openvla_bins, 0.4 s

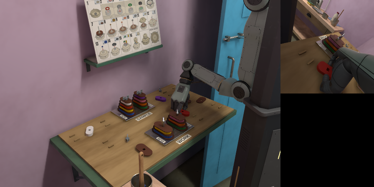R 227 111 1435, 2 89 46, -54 40 -74, 18, tips 22 29 128, 23 81 130, 8 52 86, -13 48 77. Base. Camera 777, -2 -89 -46

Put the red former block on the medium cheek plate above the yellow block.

125 105 111 128 130 129 7 128 130 128 128 126 128 128 129 123 128 128 125 128 128 128
